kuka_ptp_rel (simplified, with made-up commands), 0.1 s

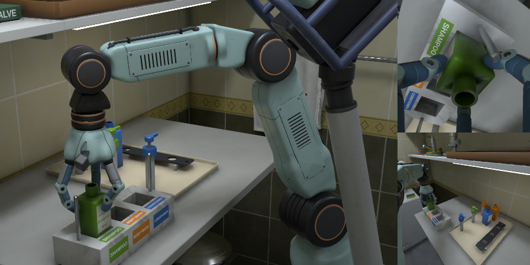R joints -23 1 82 -6 84 53, 439 144 968, 1 -1 -100, 87 -50 1, 47, tips 0 -28 144, 28 17 145, -28 17 145. Torso joints 22. Base. Camera 280 1101 1428, -4 -95 -32, -100 4 0

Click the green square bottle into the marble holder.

PTP_REL {A1 0.07, A2 0.09, A3 0.72, A4 0.01, A5 -0.81, A6 0.02}
GRIP(31.3)
SET_index({index_x 1.0, index_y -1.2, index_z 0.4})
SET_middle({middle_x -1.0, middle_y -1.2, middle_z 0.4})
